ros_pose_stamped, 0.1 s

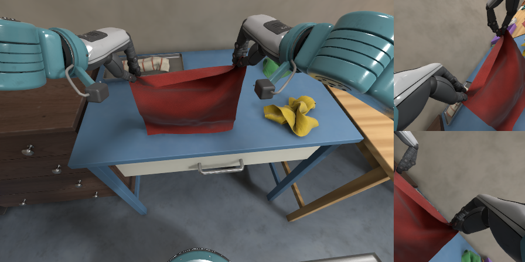R 528 -137 1028, 49 13 -86, 84 22 50, 0, tips 15 42 124, 23 49 125, 4 50 126. L 529 96 1010, 34 -16 -93, -84 40 -38, 0, tips 14 -36 126, 21 -50 125, 4 -51 126. Base. Head -6 54. Camera 178 -7 1263, 58 -6 -81, -10 -99 0
right_pose: {position: {x: 0.5278, y: -0.1370, z: 1.0280}, orientation: {x: 0.589, y: 0.765, z: 0.207, w: 0.158}}
right_gripper: {position: 0.0000}
right_thumb: {thumb_x: 0.0146, thumb_y: 0.0423, thumb_z: 0.1243}
right_index: {index_x: 0.0229, index_y: 0.0489, index_z: 0.1252}
right_middle: {middle_x: 0.0035, middle_y: 0.0500, middle_z: 0.1262}
left_pose: {position: {x: 0.5293, y: 0.0961, z: 1.0095}, orientation: {x: -0.525, y: 0.829, z: -0.163, w: 0.102}}
left_gripper: {position: 0.0000}
left_thumb: {thumb_x: 0.0139, thumb_y: -0.0361, thumb_z: 0.1256}
left_index: {index_x: 0.0205, index_y: -0.0500, index_z: 0.1255}
left_middle: {middle_x: 0.0043, middle_y: -0.0515, middle_z: 0.1259}
base: {forward: 0.0000, left: 0.0000, turn_left: 0.000}
head: {pan: -0.100, tilt: 0.948}

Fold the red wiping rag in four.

right_pose: {position: {x: 0.5383, y: -0.1371, z: 1.0151}, orientation: {x: 0.588, y: 0.765, z: 0.208, w: 0.160}}
right_gripper: {position: 0.0005}
right_thumb: {thumb_x: 0.0164, thumb_y: 0.0591, thumb_z: 0.1176}
right_index: {index_x: 0.0198, index_y: 0.0369, index_z: 0.1199}
right_middle: {middle_x: 0.0048, middle_y: 0.0440, middle_z: 0.1230}
left_pose: {position: {x: 0.5410, y: 0.0961, z: 0.9977}, orientation: {x: -0.525, y: 0.829, z: -0.163, w: 0.102}}
left_thumb: {thumb_x: 0.0168, thumb_y: -0.0569, thumb_z: 0.1185}
left_index: {index_x: 0.0198, index_y: -0.0393, index_z: 0.1210}
left_middle: {middle_x: 0.0046, middle_y: -0.0462, middle_z: 0.1231}
base: {forward: 0.0001, left: -0.0001, turn_left: 0.000}
